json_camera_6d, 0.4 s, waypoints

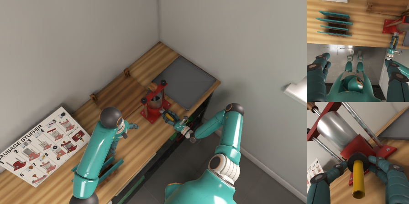R 82 82 1330, -73 -59 34, 54 -20 82, 46, tips 0 -32 145, 12 31 146, -12 31 146. L -126 159 886, 6 46 88, 69 -66 30, 126, tips 0 75 145, 12 -74 147, -12 -74 147. Base. Camera 2076, -6 -46 -88
{"right": {"position": [0.082, 0.082, 1.330], "rotation": [0.415, -0.781, -0.467, 0.544, -0.198, 0.815], "gripper": 0.046, "thumb": [0.000, -0.032, 0.145], "index": [0.012, 0.031, 0.146], "middle": [-0.012, 0.031, 0.146]}, "left": {"position": [-0.126, 0.159, 0.886], "rotation": [-0.725, -0.589, 0.356, 0.686, -0.662, 0.301], "gripper": 0.126, "thumb": [0.000, 0.075, 0.145], "index": [0.012, -0.074, 0.147], "middle": [-0.012, -0.074, 0.147]}, "base": [0.000, 0.000, 0.000]}

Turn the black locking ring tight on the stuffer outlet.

{"right": {"position": [0.081, 0.082, 1.331], "rotation": [-0.092, -0.408, -0.908, 0.675, -0.696, 0.244], "gripper": 0.051, "thumb": [0.000, -0.034, 0.146], "index": [0.012, 0.034, 0.146], "middle": [-0.012, 0.034, 0.146]}, "left": {"position": [-0.126, 0.159, 0.885], "rotation": [-0.725, -0.591, 0.355, 0.687, -0.661, 0.302], "gripper": 0.126, "thumb": [0.000, 0.075, 0.145], "index": [0.012, -0.074, 0.147], "middle": [-0.012, -0.074, 0.147]}, "base": [0.000, 0.000, 0.000]}
